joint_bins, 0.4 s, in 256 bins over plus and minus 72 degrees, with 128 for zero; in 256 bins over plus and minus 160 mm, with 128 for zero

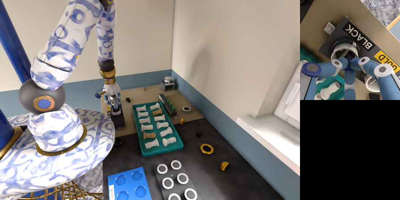R joints -25 36 45 133 -54 32 4, 208 298 885, 2 -1 -100, -33 94 -1, 6, tips 0 -12 146, 8 4 146, -11 6 146. Torso joints 581. Base. Camera 323 -417 1354, 10 84 -53, 99 -13 -3

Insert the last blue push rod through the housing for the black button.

128 128 128 128 128 128 128 10 128 118 132 140 134 135 115 135 136 128 128 128 128
